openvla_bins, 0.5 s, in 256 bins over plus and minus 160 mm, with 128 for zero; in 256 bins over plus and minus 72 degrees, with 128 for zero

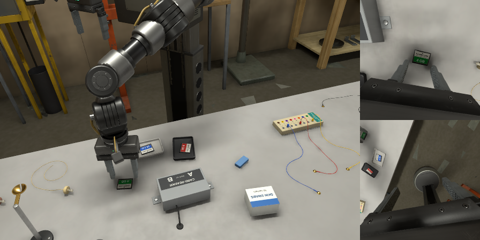R -286 -286 885, 5 78 62, -84 -30 45, 110. L -162 155 784, 6 83 56, -100 6 1, 56. Camera 624, -5 -78 -62

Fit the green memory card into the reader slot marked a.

128 128 128 128 128 128 255 129 135 133 128 128 128 130
